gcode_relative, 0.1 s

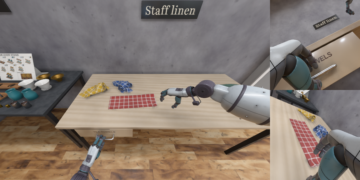R 652 -245 950, 10 13 -99, 63 76 17, 70, tips 21 13 153, 30 103 154, 6 103 154. L 485 254 684, 85 -23 -47, -46 12 -88, 33, tips 21 -31 153, 30 -85 154, 6 -85 154. Base. Head 0 40. Camera 199 0 1456, 76 0 -64, 0 -100 0

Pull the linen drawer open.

T1 G91 G1 X0.0 Y0.0 Z0.0 A0.0 B0.0 C0.0 S70.2
T2 G91 G1 X2.5 Y-0.6 Z-1.6
